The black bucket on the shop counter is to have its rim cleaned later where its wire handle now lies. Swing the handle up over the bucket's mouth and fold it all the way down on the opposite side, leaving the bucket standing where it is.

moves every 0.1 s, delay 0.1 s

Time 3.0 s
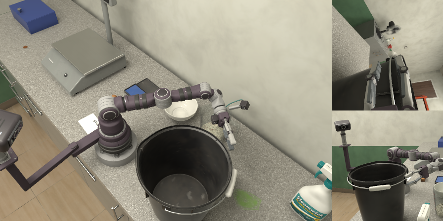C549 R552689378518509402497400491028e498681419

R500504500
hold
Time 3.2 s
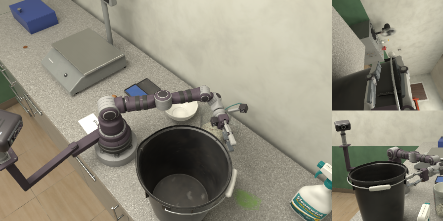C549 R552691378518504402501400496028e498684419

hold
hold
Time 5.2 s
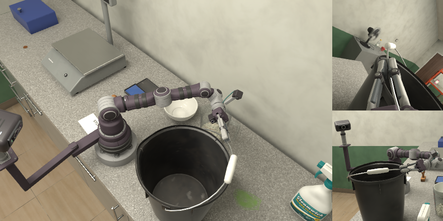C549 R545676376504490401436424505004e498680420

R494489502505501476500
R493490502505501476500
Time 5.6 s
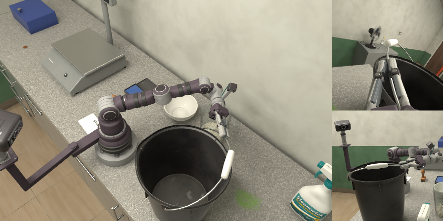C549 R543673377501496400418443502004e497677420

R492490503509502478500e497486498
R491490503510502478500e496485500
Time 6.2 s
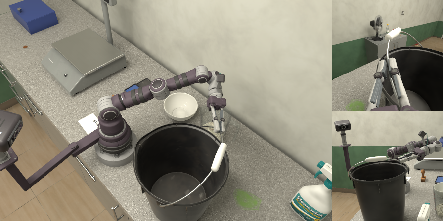C549 R539668378499516401403476497004e495669419

R489491503517502484500e491480496
R488492504518502484500e490479496
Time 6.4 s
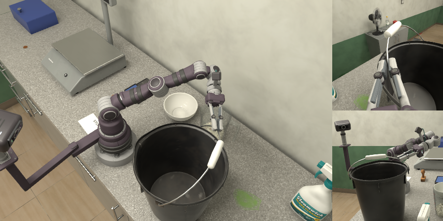C549 R537666379500526403401486496004e494666418

R488492504520502485500e489479495
R487492504520502486500e488479494
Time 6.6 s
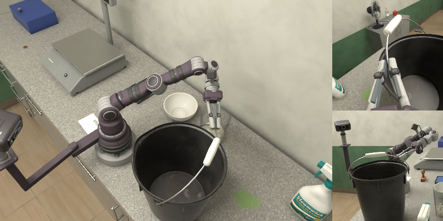C549 R535665379502536407400495496004e492662418

R487493503521501488500
R487494504521501489500
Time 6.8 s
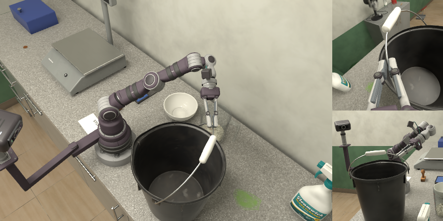C549 R533664380505547412400503496004e490659417

R488495503522501490500
R488495503522502490500
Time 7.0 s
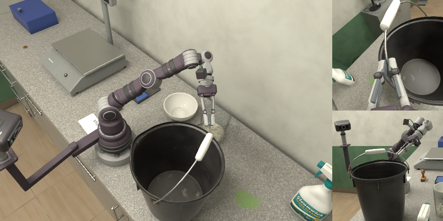C549 R531663381507557418400509497004e487656416

R488495503523502491500
R488496503522502492500
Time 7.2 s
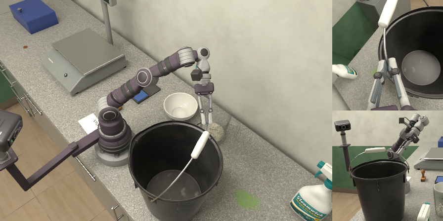C549 R529662381510567426401515500004e485653415

R491497503516501495500
hold
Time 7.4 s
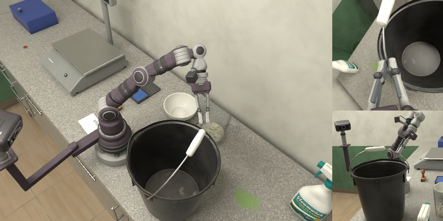C549 R528661381512573432402518502004e483651414

hold
hold
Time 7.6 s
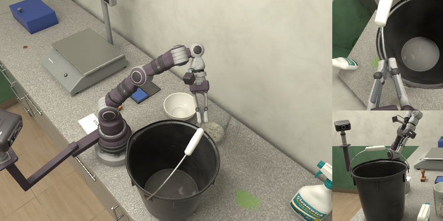C549 R527661382513576436402519503004e482650413

hold
R496498501504500496500
R492496503508499492500
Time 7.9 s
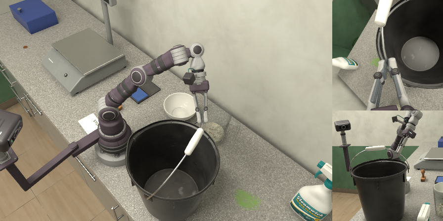C549 R527661382513576436402519503004e482650413

R488495505512499490500
R487496506513500490500e478485495
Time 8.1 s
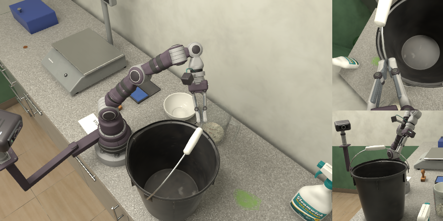C549 R526661382515577438402522503003e480648413

R486496506514501492506
R487496506514502493500
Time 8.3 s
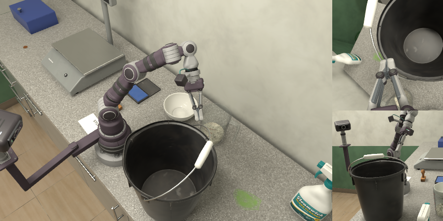C549 R524660383520581444404527504000e476646413

R490497504511502496500
R495499502
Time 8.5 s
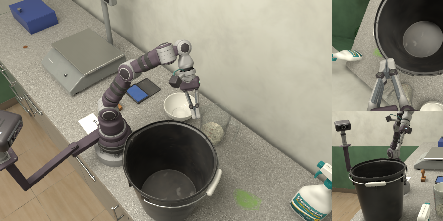C549 R521659384524584452405531508001e472644411

hold
hold
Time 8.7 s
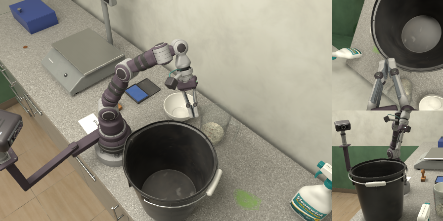C549 R520659384524586455406532510002e471643411

hold
R503511482500494505500
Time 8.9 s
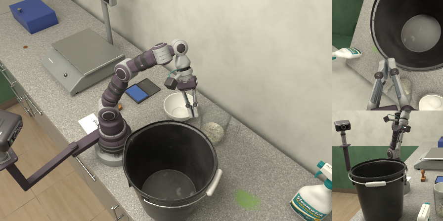C549 R520659384524586455406532510002e471643411

R505522464499487509500
R505533449498482513500
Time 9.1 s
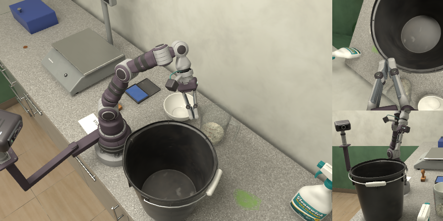C549 R521660382523587456405530507002e472643411

R502536445497480514500
R499537446495480513500
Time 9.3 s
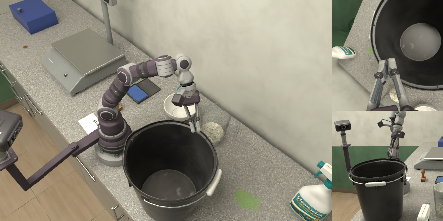C549 R522666373522588457403522497002e473644408

R496535450494479513500
R495534456492480512500
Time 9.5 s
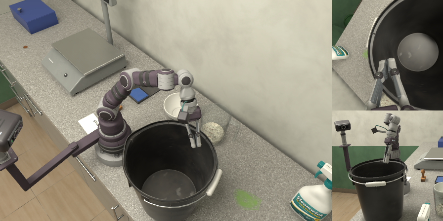C549 R522672364520588457402515486002e475646404

R496531463491480513500
R499528470489481512500
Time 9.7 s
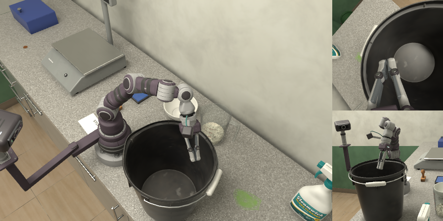C549 R521678357519588455404507474002e478648402

R504524476488481512500
R510520482487481511500
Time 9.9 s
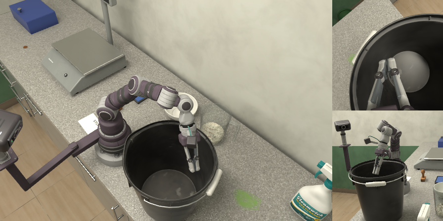C549 R521682352517586452407499464002e481651402

R515515487486482511500
R520510492488486509500
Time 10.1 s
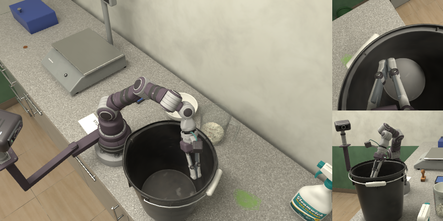C549 R523686349518583447413488452002e486655404

R523505495490489507500
R525502496492492505500
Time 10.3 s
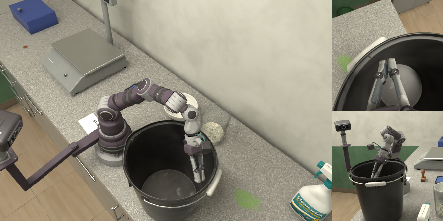C549 R527688348517580443417480447002e488657403

R525500496493493504500
R525499496493494504500
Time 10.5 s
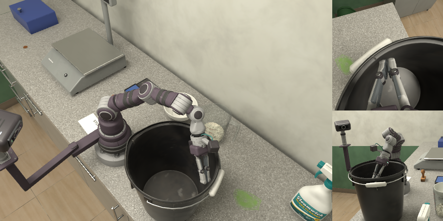C549 R531688347518578440420476445002e488659400

R525498497493494503500
R523498497493494503500
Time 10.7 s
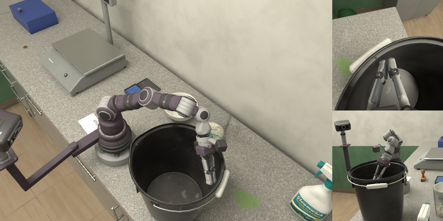C549 R535688347518576438423472443002e489661397

R519499498494495503500
R512500498
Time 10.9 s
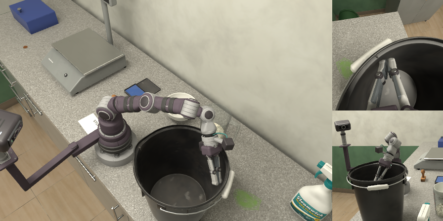C549 R538687346519574435425468442002e490664395

R506500500498498501500
hold
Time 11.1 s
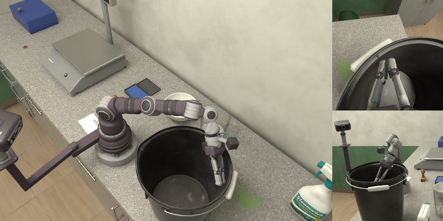C549 R539687346518573435426467442002e490665394

R501500500
hold
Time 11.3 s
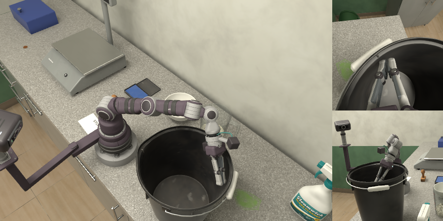C549 R540687346519573435426466441002e490665394

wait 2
R497486504494496504500
R495472508488492507500
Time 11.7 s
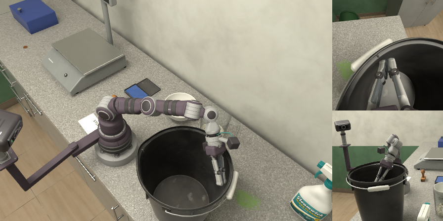C549 R540687346519573434427466441002e490665395

R497461514483489510500
R501459519482488511513
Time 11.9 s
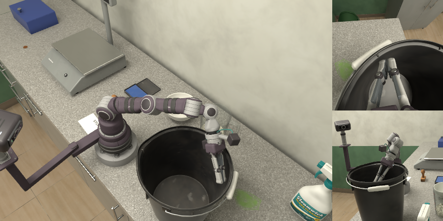C549 R539684347519570431430461440002e490663396

R506462525481488512500
R509468529481489512526
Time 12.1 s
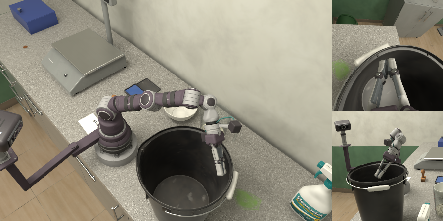C549 R539677350520564426436451440002e489662398

R513476534480489512500e506500522
R516485537480490512500e508503527
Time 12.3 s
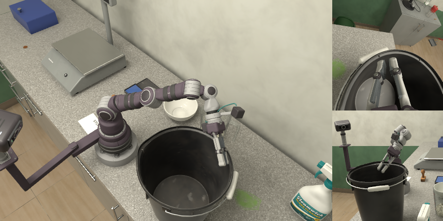C549 R541670356521555419446438443016e490661402

R518495539480491513500e509508530
R519503538480492513500e510513528
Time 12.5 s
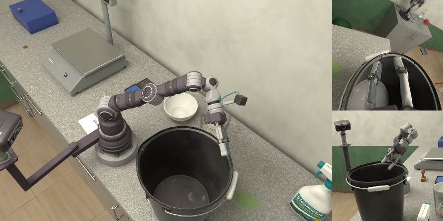C549 R543668362522547415454428448028e492662407

R519511536480493514500
R518518532480493514500
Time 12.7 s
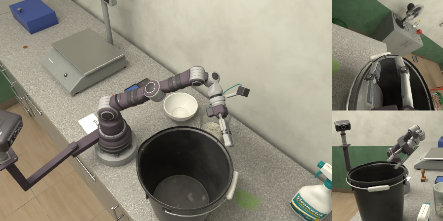C549 R546668368523539411461419455028e493664411

R516525527481494515500e510524518
R513529522481495515500e509526517
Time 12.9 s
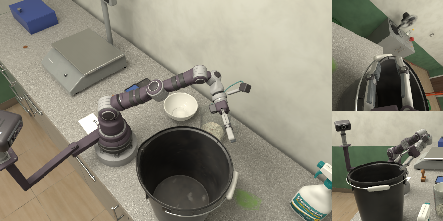C549 R549671374524530408470412463028e495668414

R510531516481497516500
R507531511482498516500
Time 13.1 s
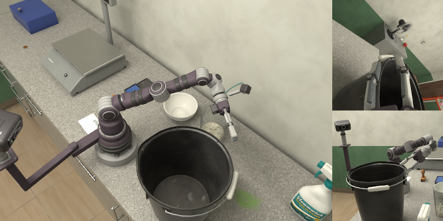C549 R551676377524522405479406473028e497673417

R504530506484499516500
R502528502486500515500
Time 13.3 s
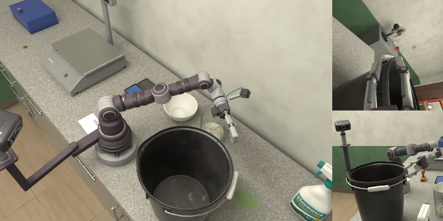C549 R553681379523514404488402483028e498677418

R500525499488500514500
R499520497490500512500
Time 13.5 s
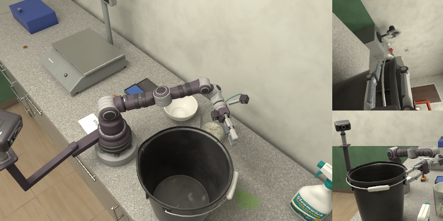C549 R553686379522508403496400491028e498681418

R499513497
hold
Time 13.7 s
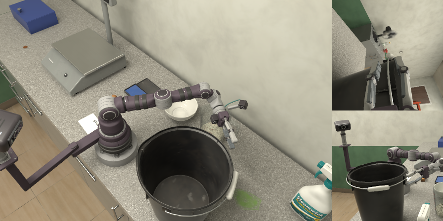C549 R553689379522504402503400497028e499683417

hold
hold
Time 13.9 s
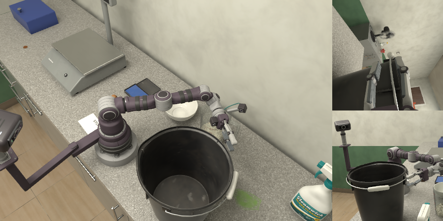C549 R553690378522503402505400498028e499683417

hold
R495500495500504500492
R490500490500508500486
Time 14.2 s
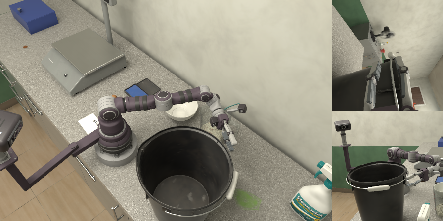C549 R553690378522503402505400498028e499683417

R488499487499510500500
R489498488499509500482
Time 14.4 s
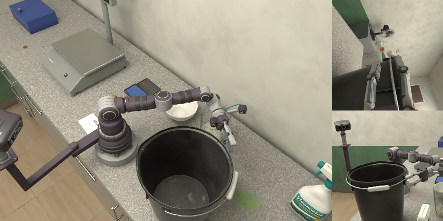C549 R551690377518503402505400498027e499683417

R493494492498506496500
R496489496496503491500
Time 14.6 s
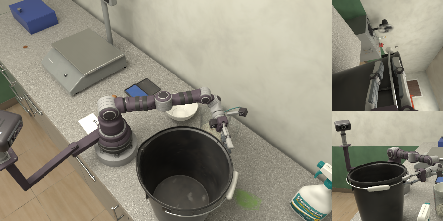C549 R550690375513502401504400498013e499684417

R498485499495501486500
R498484500493500484500
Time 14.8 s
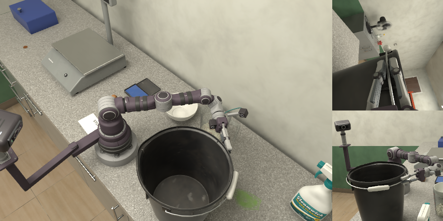C549 R549688374510499401499400500008e499684417

R498484501493500483500
R497484501492500482500
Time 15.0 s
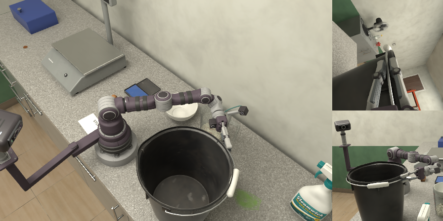C549 R548686374510496401492400503008e499683417

R496483502492500482500e499500505
R496483502492500482503
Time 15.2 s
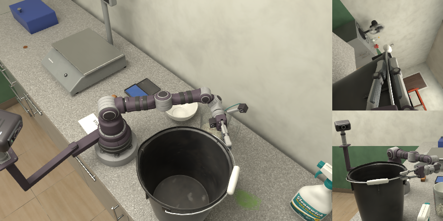C549 R548683374509490401479402508008e499683418

R495484503492500482503
R494485503492500481503
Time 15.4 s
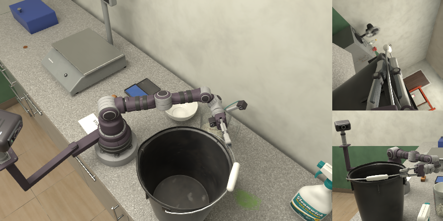C549 R547680375508484402470406513008e498683419

R493485503492500480497
R492484503492500479500
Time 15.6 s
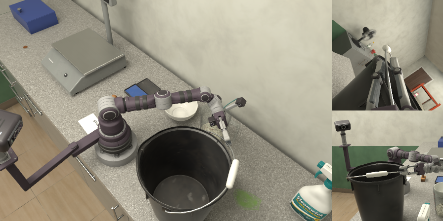C549 R546678375506479402460410517010e498683419

R490483504491500478500e500499500
R489484504491500478500e500498498
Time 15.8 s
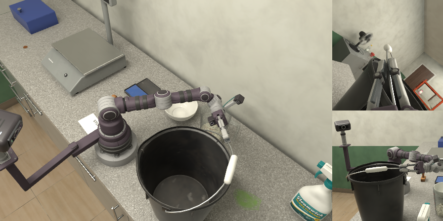C549 R545675376503474403449416520004e498683420

R488484505491500478500e500498498
R487485505491500478497
